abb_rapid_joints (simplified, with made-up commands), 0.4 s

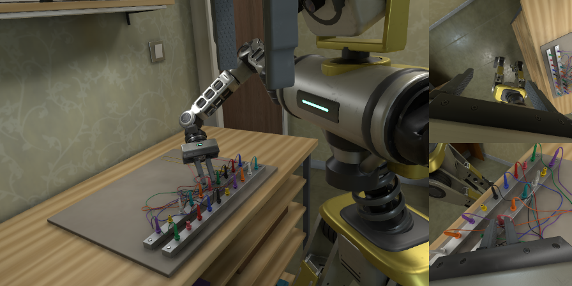R joints 64 106 -104 102 142 -68 -123, 214 -398 863, 1 74 -67, 100 -1 0, 17. L joints 160 40 -113 101 145 -106 58, 295 173 1269, 0 0 -100, 0 -100 0, 110. Torso joints 407. Base. Camera 411 460 1312, -24 -90 -36, -95 29 -10
T_ROB_R: MoveAbsJ [64.2,105.9,-103.7,101.6,142.5,-67.8,-123.3], v10, fine, tool0;
T_ROB_R: g_MoveTo 17.1;
T_ROB_L: MoveAbsJ [159.5,40.0,-112.8,101.2,144.8,-105.7,58.4], v10, fine, tool0;
T_ROB_L: g_MoveTo 110.0;
Set_torso [407.5];
Set_base [0.0,0.0,0.0];

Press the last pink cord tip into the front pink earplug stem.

T_ROB_R: MoveAbsJ [63.2,109.2,-97.0,98.7,141.6,-77.3,-113.7], v150, fine, tool0;
